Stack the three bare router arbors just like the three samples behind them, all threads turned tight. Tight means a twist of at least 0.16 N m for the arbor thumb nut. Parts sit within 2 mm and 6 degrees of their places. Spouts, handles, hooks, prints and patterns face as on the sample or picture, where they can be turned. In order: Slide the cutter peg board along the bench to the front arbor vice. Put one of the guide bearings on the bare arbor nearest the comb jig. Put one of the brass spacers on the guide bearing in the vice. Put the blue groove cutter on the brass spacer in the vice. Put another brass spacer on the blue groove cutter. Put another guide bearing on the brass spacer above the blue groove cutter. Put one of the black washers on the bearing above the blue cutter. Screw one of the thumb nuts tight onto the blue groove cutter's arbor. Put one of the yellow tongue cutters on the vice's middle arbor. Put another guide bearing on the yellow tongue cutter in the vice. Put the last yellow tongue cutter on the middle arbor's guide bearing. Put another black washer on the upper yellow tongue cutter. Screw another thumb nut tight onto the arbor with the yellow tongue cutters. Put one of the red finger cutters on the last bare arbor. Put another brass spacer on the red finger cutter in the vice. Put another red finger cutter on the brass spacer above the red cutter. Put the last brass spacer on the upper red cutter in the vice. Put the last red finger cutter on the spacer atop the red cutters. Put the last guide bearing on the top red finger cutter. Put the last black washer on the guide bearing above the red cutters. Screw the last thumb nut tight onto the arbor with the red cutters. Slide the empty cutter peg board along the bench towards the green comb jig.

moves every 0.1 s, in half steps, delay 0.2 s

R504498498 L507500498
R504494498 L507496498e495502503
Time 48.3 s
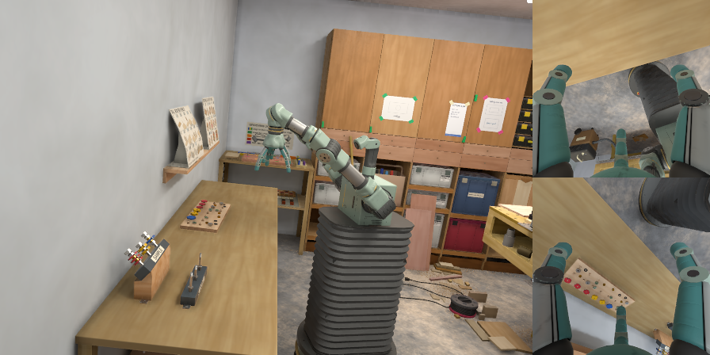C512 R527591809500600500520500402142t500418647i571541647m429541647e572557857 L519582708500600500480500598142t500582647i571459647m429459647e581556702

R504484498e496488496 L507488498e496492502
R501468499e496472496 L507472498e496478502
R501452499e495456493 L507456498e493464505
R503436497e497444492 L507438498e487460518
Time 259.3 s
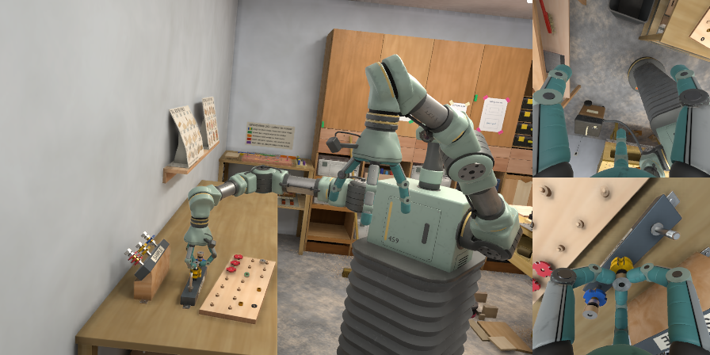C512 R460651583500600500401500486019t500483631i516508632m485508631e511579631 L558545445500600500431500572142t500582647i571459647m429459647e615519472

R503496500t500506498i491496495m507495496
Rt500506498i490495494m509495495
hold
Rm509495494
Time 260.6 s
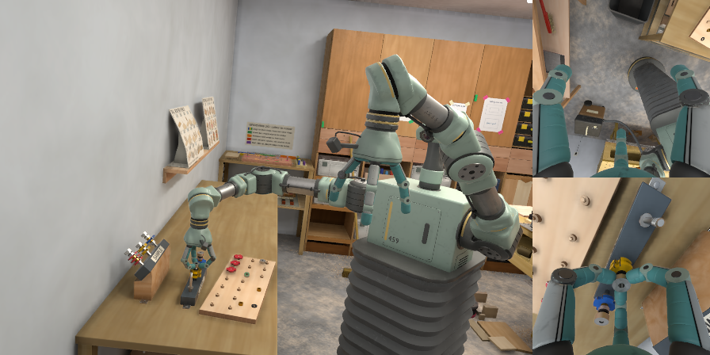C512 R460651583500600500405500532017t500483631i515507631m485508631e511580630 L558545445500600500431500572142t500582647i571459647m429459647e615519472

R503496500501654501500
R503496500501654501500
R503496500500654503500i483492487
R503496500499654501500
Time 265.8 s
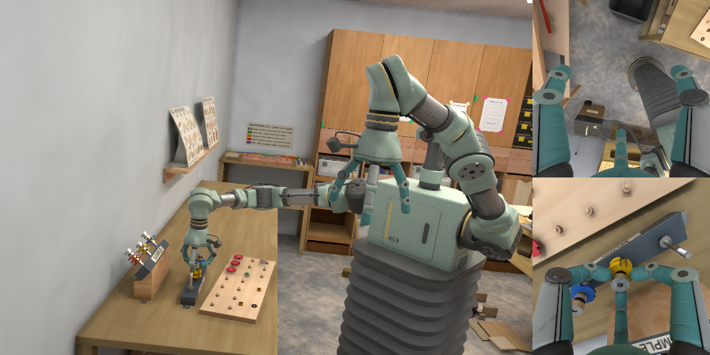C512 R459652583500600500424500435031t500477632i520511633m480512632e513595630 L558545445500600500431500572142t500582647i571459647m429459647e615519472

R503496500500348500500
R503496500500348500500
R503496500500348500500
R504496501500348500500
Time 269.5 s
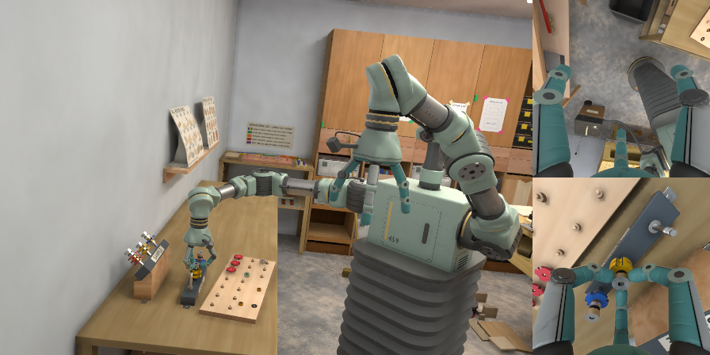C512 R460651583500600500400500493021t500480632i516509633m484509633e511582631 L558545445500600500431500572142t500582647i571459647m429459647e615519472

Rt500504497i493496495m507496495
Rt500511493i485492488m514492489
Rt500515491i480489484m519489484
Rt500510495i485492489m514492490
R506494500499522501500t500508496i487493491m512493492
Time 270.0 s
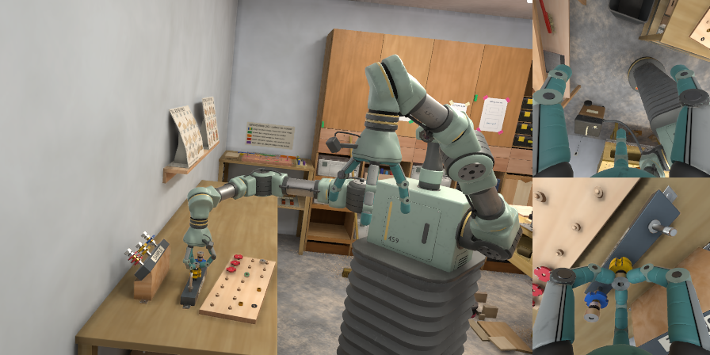C512 R459651583500600500400500493017t500483631i514508631m486508631e511582631 L558545445500600500431500572142t500582647i571459647m429459647e615519472

R504494501499564501500
R504494501500606500500t500509495m513492491
R506494500500634500500t500510493i485491488m514491488
R506494500500644500500t500509495i486492490m512492491
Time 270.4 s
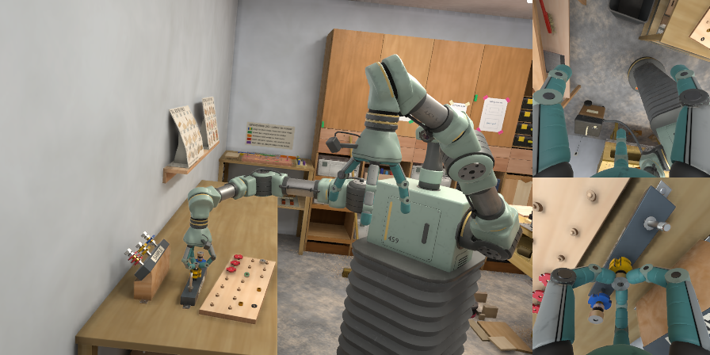C512 R459651583500600500402500517018t500483631i514508632m486509631e512582631 L558545445500600500431500572142t500582647i571459647m429459647e616519472

R504494498500648500500t500510494i484491488m514491489
R504494498500648500500t500512493i483490486m516489487
R504494498500650500500t500512492i482490485m516489486
R504494498501650501500
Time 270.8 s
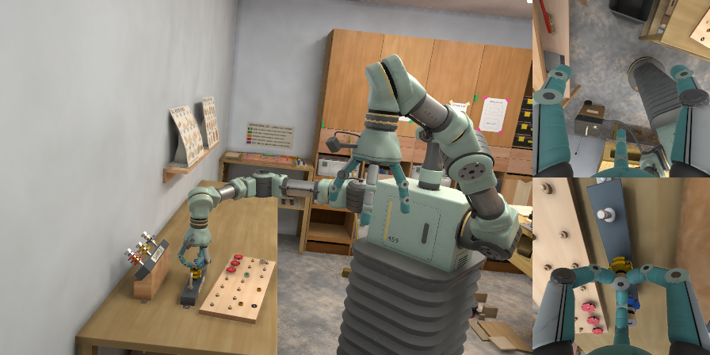C512 R460651583500600500450500587017t500483631i514508632m487509631e512584631 L558545445500600500431500572142t500582647i571459647m429459647e616519472

R504494498501650501500
R504494498501648501500
R504494498499648501500
R504494498499648501500
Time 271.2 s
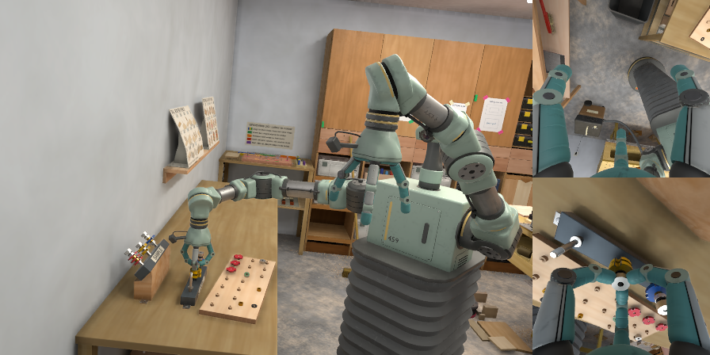C512 R460651583500600500527500596017t500483631i514509631m487509631e512585631 L558545445500600500431500572142t500582647i571459647m429459647e616519472

R503494500499650501500
R501494499500650500500
R501494499500650500500
R501494499500650500500
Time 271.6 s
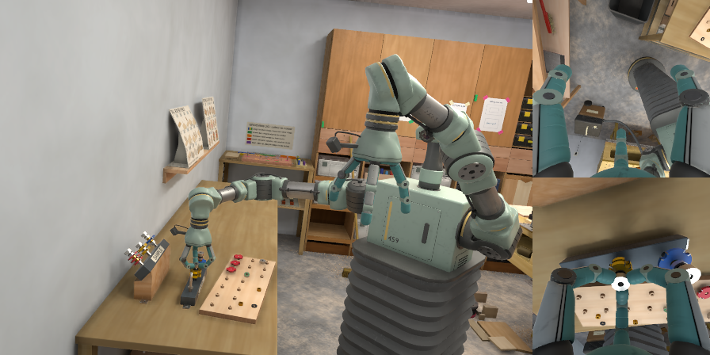C512 R460651583500600500582500557017t500483631i514509631m487509631e512587631 L558545445500600500431500572142t500582647i571459647m429459647e616519472

R501492499501650501500
R501494499500648500500
R501494499500648500500
R503494500500648500500
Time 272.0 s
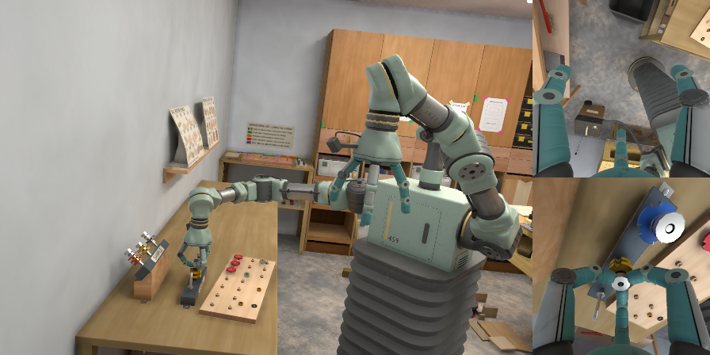C512 R460651583500600500598500481017t500483631i514509631m487509631e512589631 L558545445500600500431500572142t500582647i571459647m429459647e615519472

R501492501500650500500
R501492501500650500500m515488487
R501492501500650500500
R503492500501650501500
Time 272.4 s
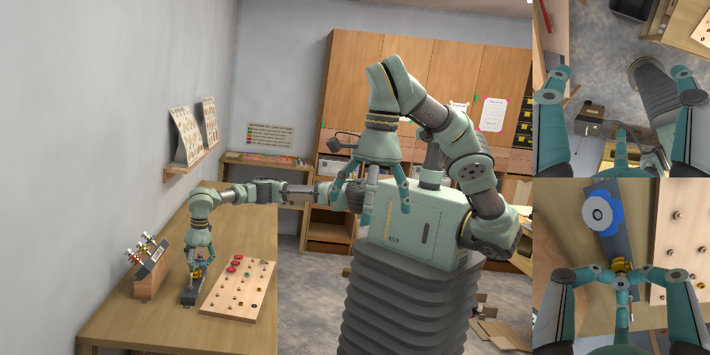C512 R460651583500600500555500416017t500483631i514509631m487509631e513591631 L558545445500600500431500572142t500582647i571459647m429459647e615519472

R501494501501650501500
R503492500500650500500
R504492501499650501500
R504492501499648501500
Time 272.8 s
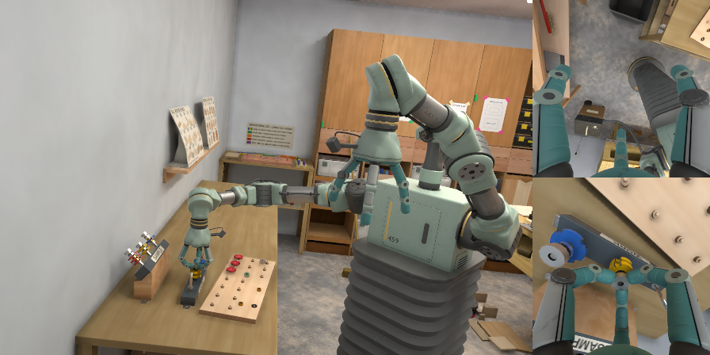C512 R460651583500600500479500402017t500483631i514509631m487509631e513593630 L558545445500600500431500572142t500582647i571459647m429459647e616519472

R504492501500648500500
R504492501500626500500
R504492501500584500500
Rt500511493i485490488m513489489
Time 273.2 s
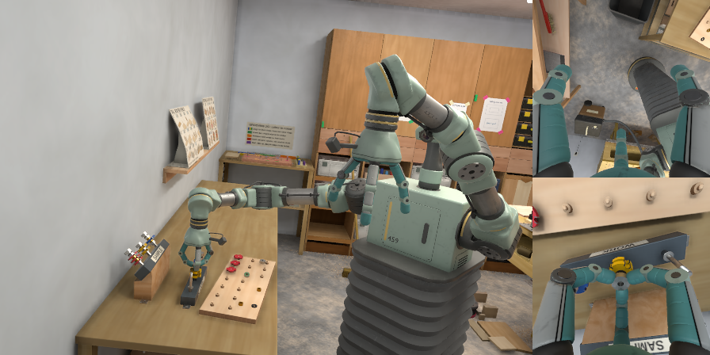C512 R459651583500600500416500445017t500483631i514509631m487509631e513596630 L558545445500600500431500572142t500582647i571459647m429459647e616519472

Rt500508495i488492492m509491493
Rm509491492
Ri488492491
Rt500510494i487491490m511491491
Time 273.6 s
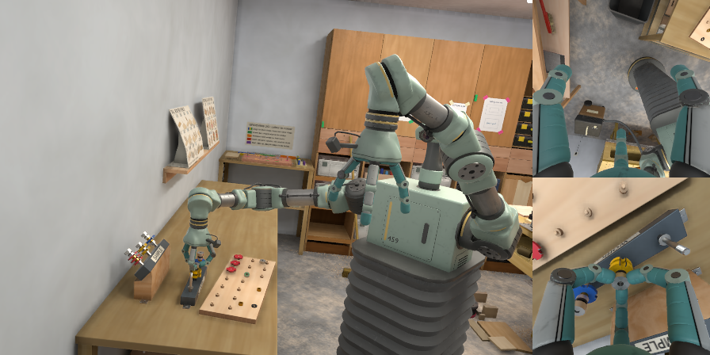C512 R459651583500600500408500462017t500482631i514509632m486508632e513597629 L558545445500600500431500572142t500582647i571459647m429459647e616519472

Rt500505497i493495495m506495496
Rt500500499i499500500m501500500
Rt500498500i501501500m499501500
Rt500497500i502501500m498501500
Rt500496500i503501499m497501499
Rt500496500i504502499m495502499
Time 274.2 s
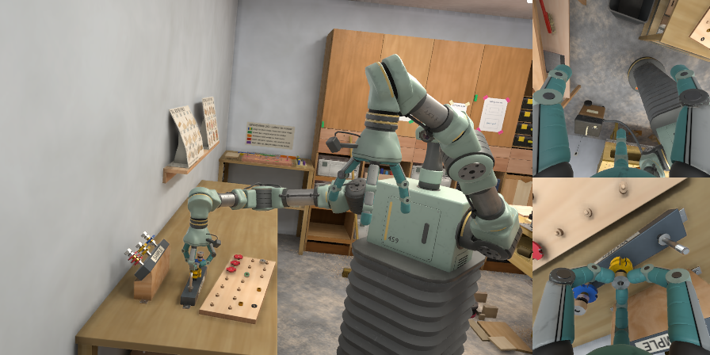C512 R460651583500600500408500462022t500480632i516510633m485510633e513596630 L558545445500600500431500572142t500582647i571459647m429459647e616519472

R503498500i505502500m495502500
Ri503501500m497501500
Rt500500501
hold
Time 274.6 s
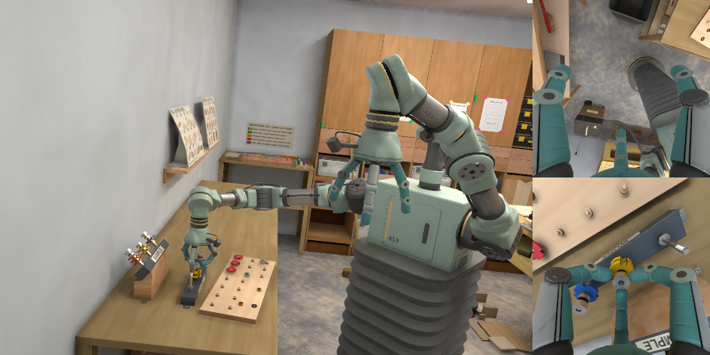C512 R460651583500600500408500462031t500476632i520512632m480512632e513596629 L558545445500600500431500572142t500582647i571459647m429459647e615519472

R504496501500476500500
R504496501500434500500
R504496501500394500500
R503496500500368500500
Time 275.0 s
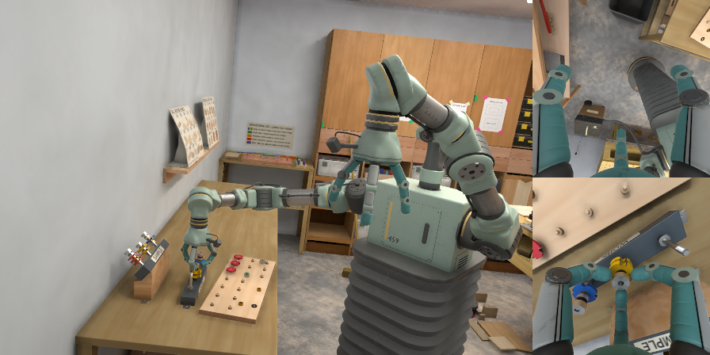C512 R460651583500600500412500452031t500477633i520512632m480512632e513596630 L558545445500600500431500572142t500582647i571459647m429459647e615519472

R503496500500358500500
R503496500500352500500
R503496500500352500500
R503498500500352500500
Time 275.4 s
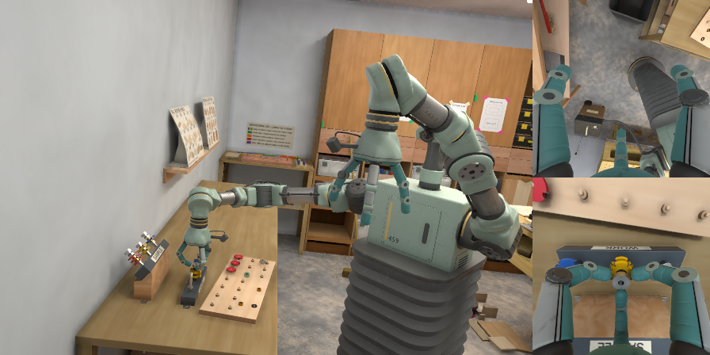C512 R460651583500600500466500406031t500477633i520512632m480512632e513593630 L558545445500600500431500572142t500582647i571459647m429459647e615519472

R504498501500352500500
R504496501500352500500
R506496500500352500500
R504496498500352500500
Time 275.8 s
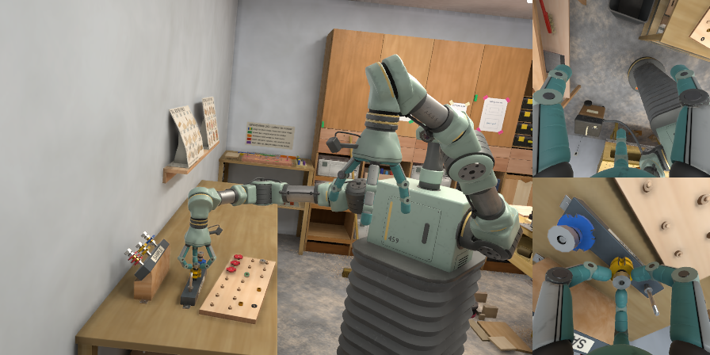C512 R460651583500600500543500410031t500477633i520512632m480512632e512591631 L558545445500600500431500572142t500582647i571459647m429459647e615519472

R504496498500352500500
R503496500500350500500
R503496500500350500500
R504496501500350500500
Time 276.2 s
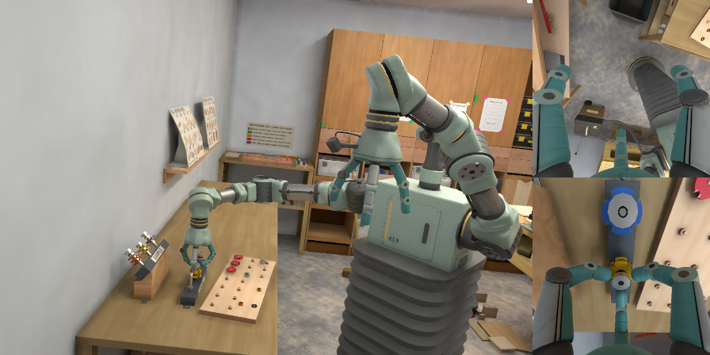C512 R460651583500600500594500467031t500477633i520512632m480512632e512589631 L558545445500600500431500572142t500582647i571459647m429459647e615519472

R503496500500352500500
R503496500500352500500
R503496500500352500500
R504496501500352500500
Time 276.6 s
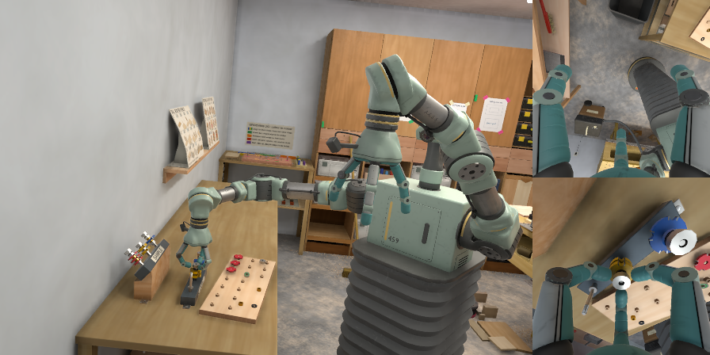C512 R460651583500600500585500553031t500477633i520512632m480512632e512587631 L558545445500600500431500572142t500582647i571459647m429459647e615519472

R503496503500352500500
R504496501500352500500
R503496500500352500500
R503498500500352500500
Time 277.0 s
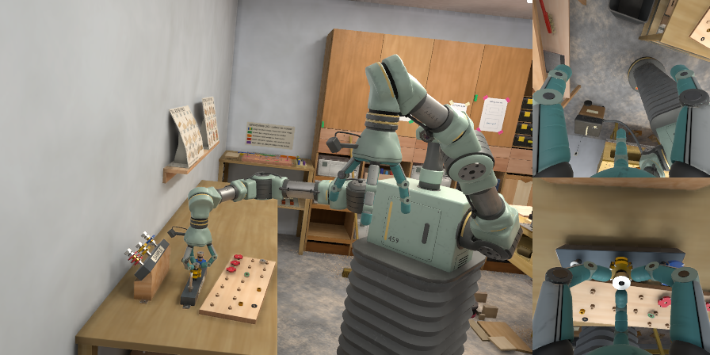C512 R460651583500600500532500595031t500477633i520512632m480512632e512585631 L558545445500600500431500572142t500582647i571459647m429459647e615519472

R503496500500350500500
R503496500500350500500
R503496500500352500500
R503496500500352500500
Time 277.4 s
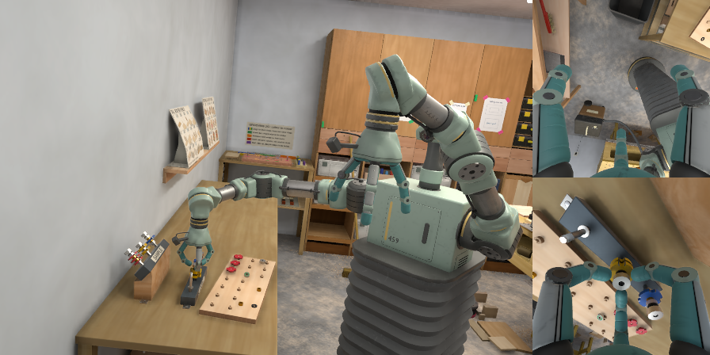C512 R460651583500600500454500589031t500477633i520512632m480512632e512584631 L558545445500600500431500572142t500582647i571459647m429459647e615519472

R504496501500352500500
R504496501500352500500
R503496500500374500500
R504496498500416500500
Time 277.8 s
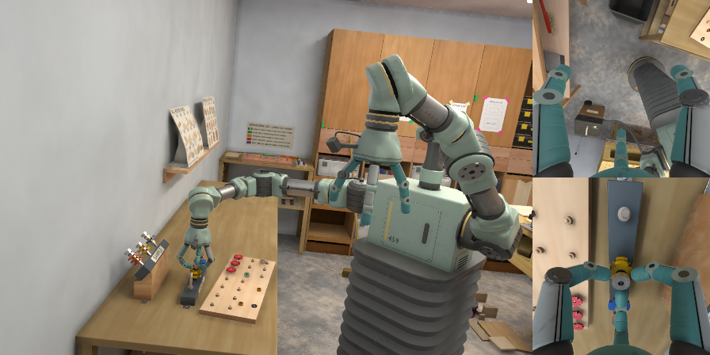C512 R460651583500600500402500521031t500477633i520512632m480512632e512582631 L558545445500600500431500572142t500582647i571459647m429459647e615519472

hold
hold
hold
hold
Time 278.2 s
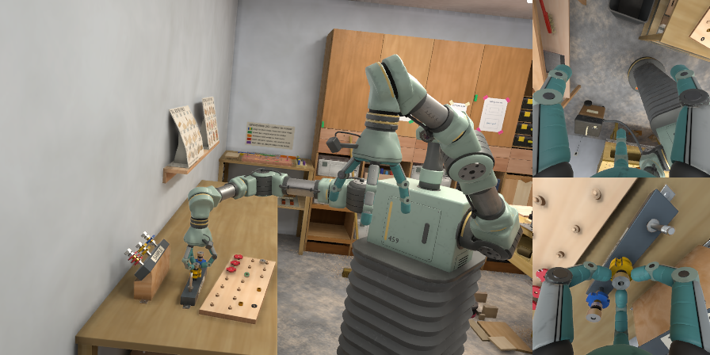C512 R460651583500600500400500494031t500477633i520512632m480512632e512582631 L558545445500600500431500572142t500582647i571459647m429459647e615519472

hold
Rt500505500i496498500m504498500
hold
Rt500505500
Rt500504500i496498500m504498500
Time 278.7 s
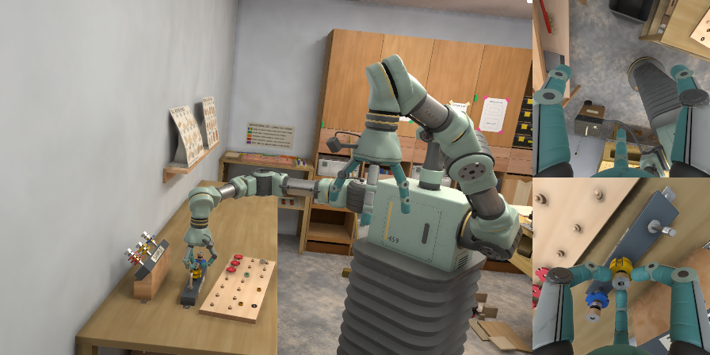C512 R460651583500600500400500494025t500480633i518511632m482510632e512582631 L558545445500600500431500572142t500582647i571459647m429459647e615519472

Rt500499500i496498500m499500500
Ri496498500m499500500
Rt500502498i497498498m504497498
Rt500508495i491495493m511494493
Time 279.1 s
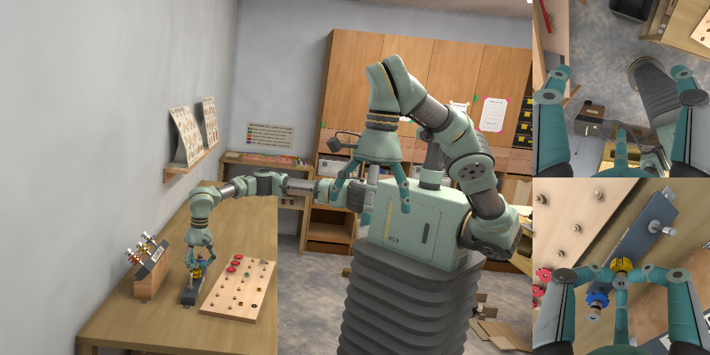C512 R460651583500600500400500494022t500481633i515509633m483510633e512582631 L558545445500600500431500572142t500582647i571459647m429459647e615519472

hold
Rt500508496i490494493m512494493
R503496500500524500500t500509495i489493492m513493492
R503496500500566500500t500510494i488493491m514493491
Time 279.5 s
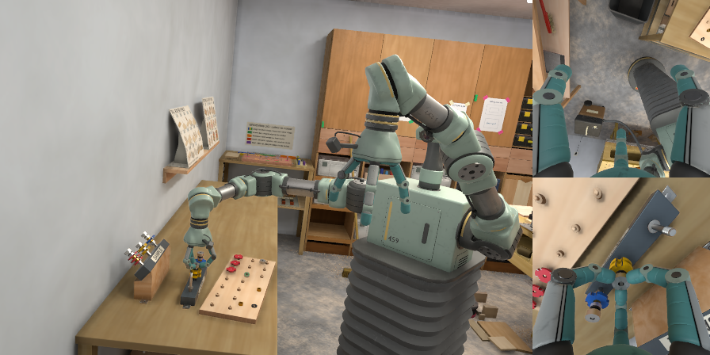C512 R460651583500600500400500494019t500482632i514508631m484509632e512582631 L558545445500600500431500572142t500582647i571459647m429459647e615519472

R503496500500606500500i487493491
R503496500500632500500
R503496500500644500500
R503496500500648500500i486493490m514492490
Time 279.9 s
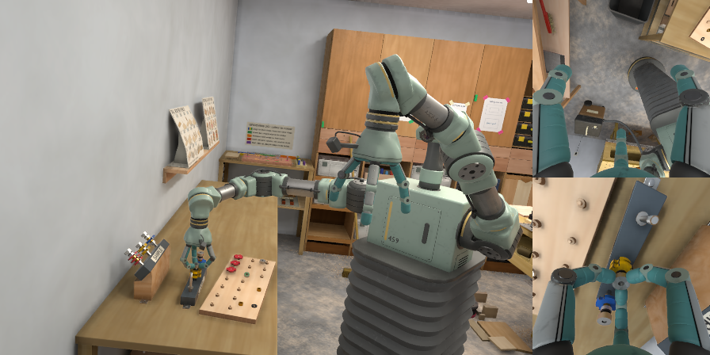C512 R460651583500600500407500537019t500483632i514508632m485509632e512583631 L558545445500600500431500572142t500582647i571459647m429459647e615519472

R503496500500650500500t500512492i484492488m516491488
R503496500500650500500t500513491i483491486m518490486
R504496501500650503500t500514491i482490485m519489485
R504496501501650501500
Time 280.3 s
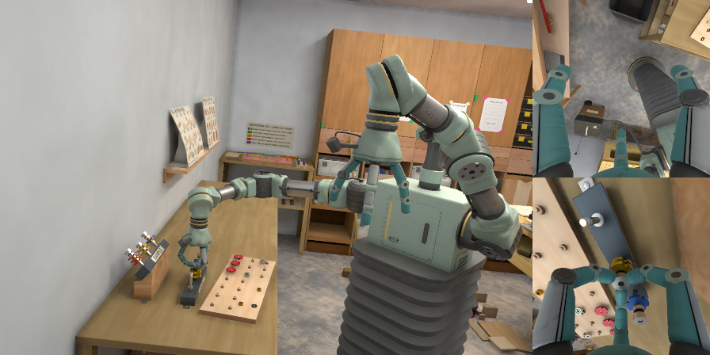C512 R460651583500600500470500595018t500483632i514509631m485509632e512584631 L558545445500600500431500572142t500582647i571459647m429459647e615519472

R504496501500648500500i482490486m519490486
R503496500500648500500
R503496500500648500500
R503496500500650500500
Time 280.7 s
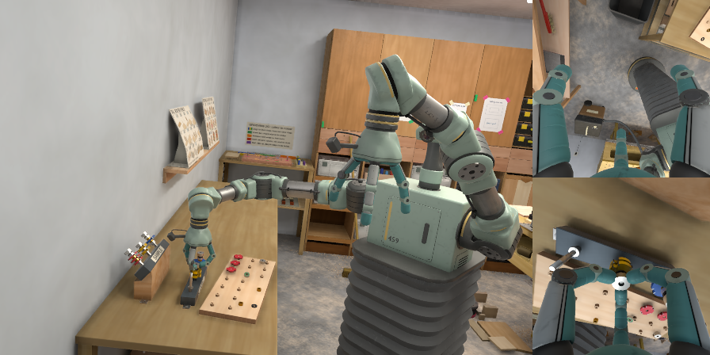C512 R460651583500600500538500593018t500483632i514508631m485508632e512586631 L558545445500600500431500572142t500582647i571459647m429459647e615519472

R503496500499650501500
R503496500499650501500
R503496500499650501500
R503496500500650500500
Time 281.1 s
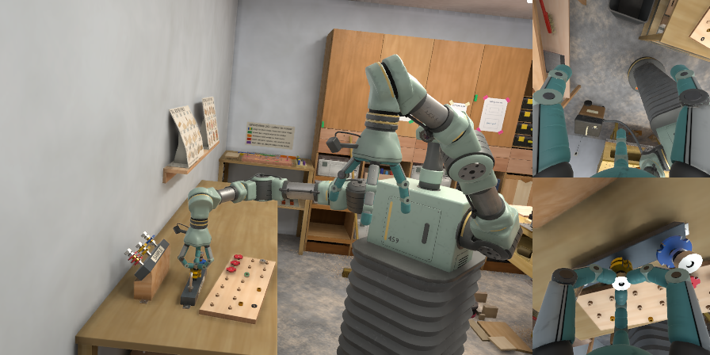C512 R460651583500600500596500528018t500484632i514509631m485508632e512588631 L558545445500600500431500572142t500582647i571459647m429459647e615519472

R503496500500648500500
R503496500499648501500
R503496500499648501500
R503496500499650501500
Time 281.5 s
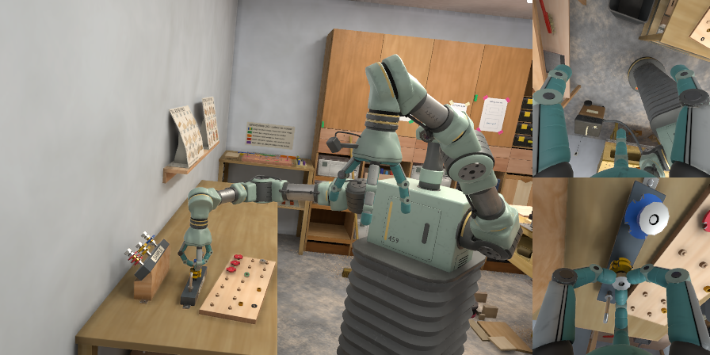C512 R460651583500600501592500460018t500484632i514509631m485508632e512589631 L558545445500600500431500572142t500582647i571459647m429459647e615519472

R503496500499650501500m519491485
R503496500500650500500
R503496500500650500500e498512490
R503496500500648500500
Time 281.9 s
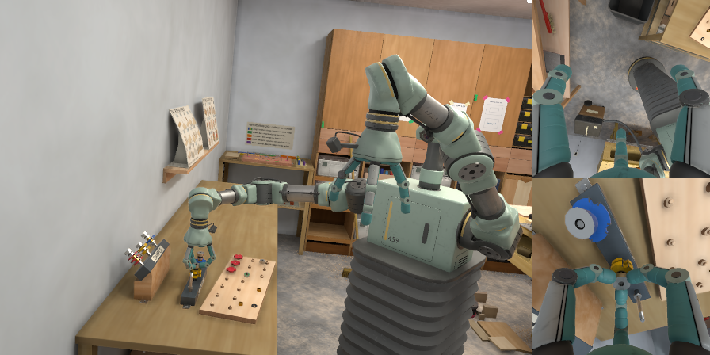C512 R460651583500600500526500403018t500484632i514509631m485508632e513592631 L558545445500600500431500572142t500582647i571459647m429459647e615519472

R503496500500648503500
R503496500500648503500
R503496500501650501500
R503496500500650500500
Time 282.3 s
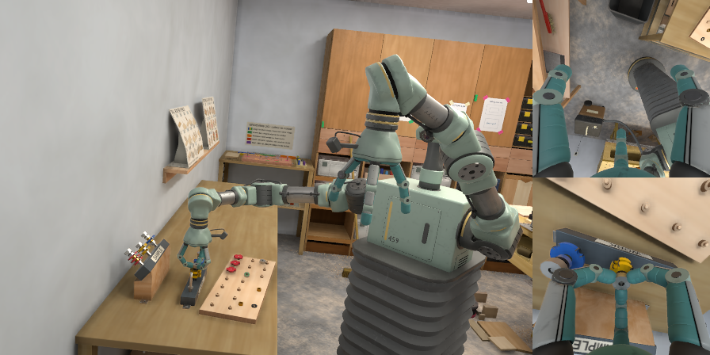C512 R460651583500600500458500409018t500484632i515508631m485508632e513593630 L558545445500600500431500572142t500582647i571459647m429459647e615519472

R503496500500626500500
R503496500500584500500
hold
R503496500501516501500m519492485
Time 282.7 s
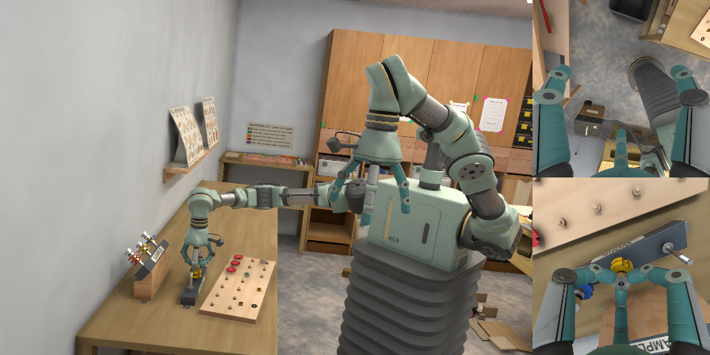C512 R460651583500600500410500457018t500483632i514508631m485508632e513596630 L558545445500600500431500572142t500582647i571459647m429459647e615519472

hold
hold
hold
hold
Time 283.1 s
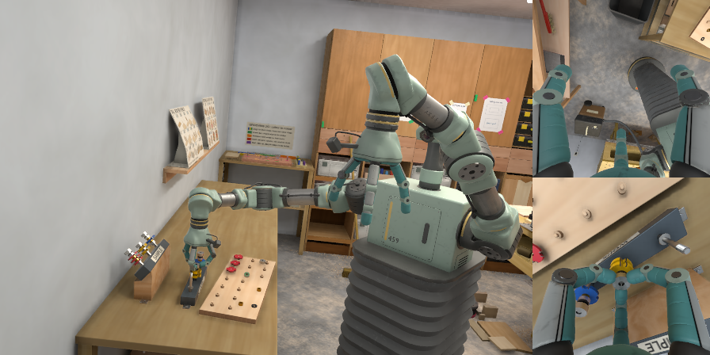C512 R460651583500600500407500464018t500483632i515508631m485508632e513596630 L558545445500600500431500572142t500582647i571459647m429459647e615519472

Rt500507496i490494494m511496494
Rt500500501i499500500m501500500
Rt500498500i501501500m499501500
Rt500497500i502501500m498501500
Rt500497499i503502499m497501499
Rt500496500i504502500m496502500
Rt500496500
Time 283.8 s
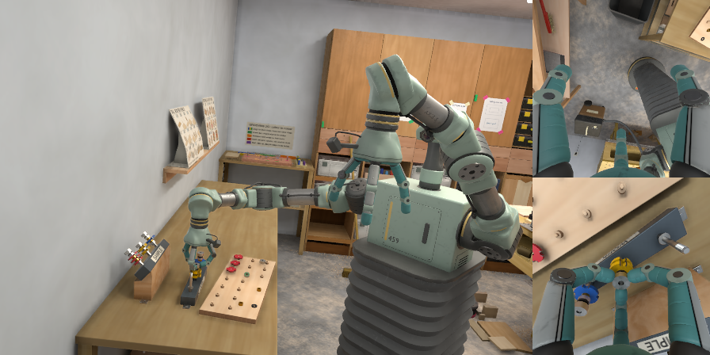C512 R460651583500600500407500464023t500480632i517509632m483510632e513596630 L558545445500600500431500572142t500582647i571459647m429459647e615519472

hold
Rt500499500
hold
R503496500500476500500
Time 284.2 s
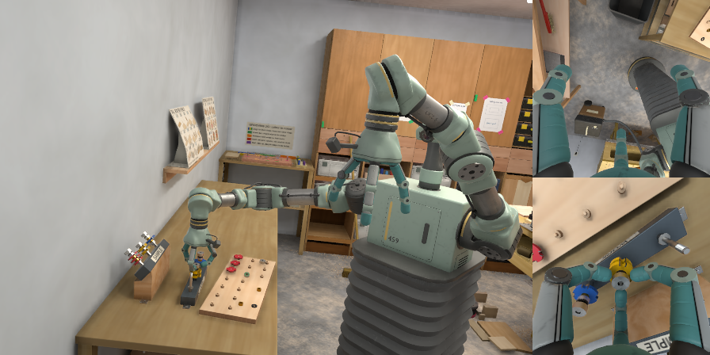C512 R460651583500600500407500463031t500476632i520511632m480511632e513596630 L558545445500600500431500572142t500582647i571459647m429459647e615519472

R503496500500434500500
R503496500500392500500
R504496501500366500500
R503496500500356500500
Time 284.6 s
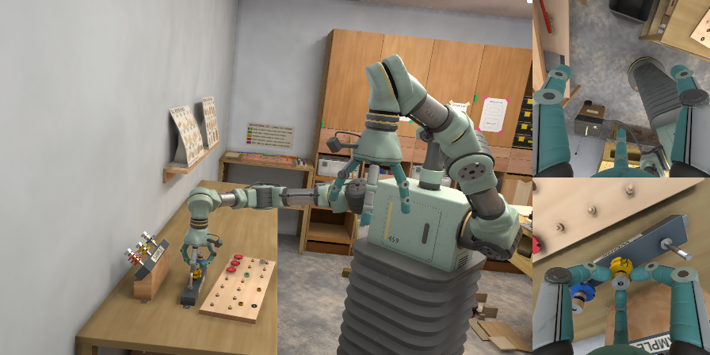C512 R460651583500600500419500441031t500476632i520511632m480511632e513595630 L558545445500600500431500572142t500582647i571459647m429459647e615519472

R504496501500352500500
R503496500500352500500
R503496500500350500500
R503496500500350500500
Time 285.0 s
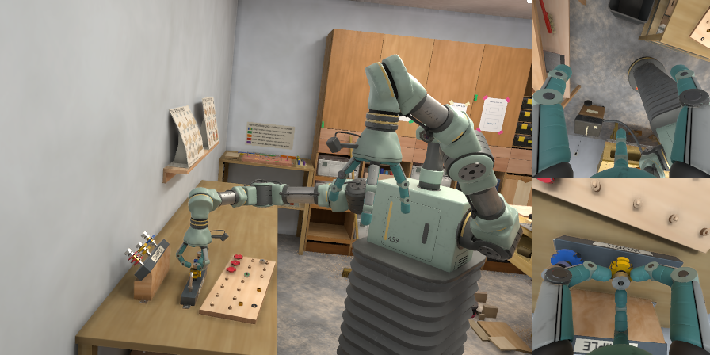C512 R460651583500600500493500400031t500476632i520511632m480511632e513592630 L558545445500600500431500572142t500582647i571459647m429459647e615519472

R503496500500350500500
R504496501500350500500
R504498501500350500500
R504496501500350500500
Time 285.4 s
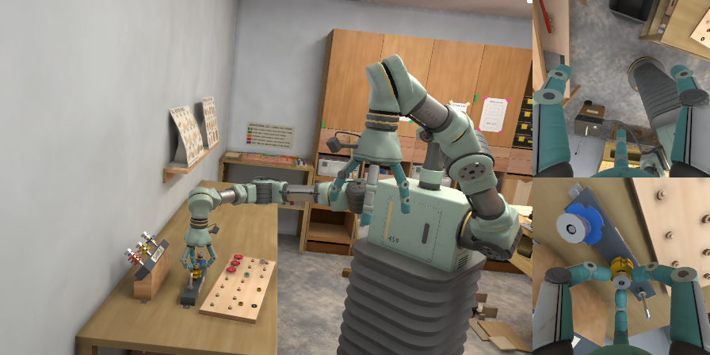C512 R460651583500600500567500426031t500476632i520511632m480511632e512590631 L558545445500600500431500572142t500582647i571459647m429459647e615519472

R503498500500352500500
R503496500500352500500
R503496500500352500500
R503496500500350500500
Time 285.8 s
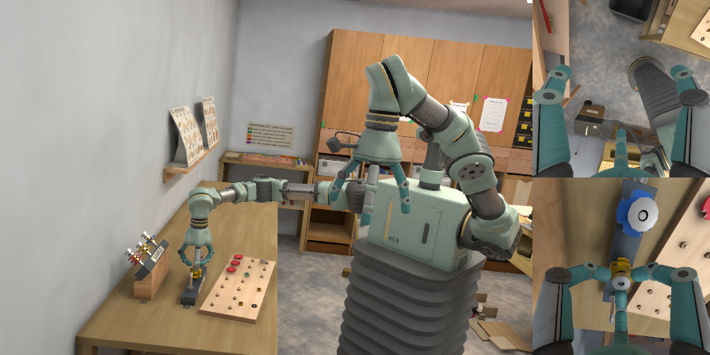C512 R460651583500600500599500486031t500476632i520511632m480511632e512588631 L558545445500600500431500572142t500582647i571459647m429459647e615519472

R504496501500350500500
R504496501500350500500
R503496500499350501500
R503496500500350500500
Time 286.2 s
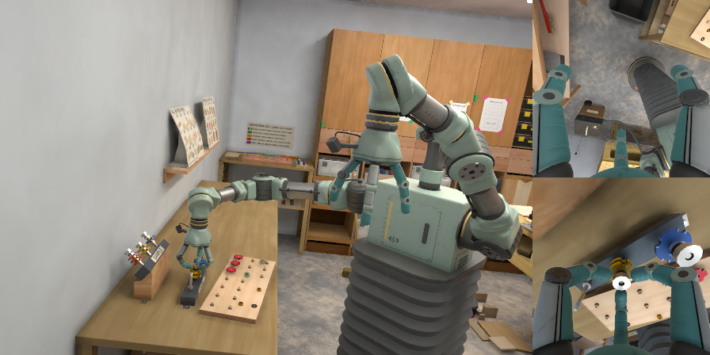C512 R460651583500600500579500561031t500476632i520511632m480511632e512586631 L558545445500600500431500572142t500582647i571459647m429459647e615519472

R503496500500350500500
R503496500500350500500
R503496500500350500500
R504496501500352500500
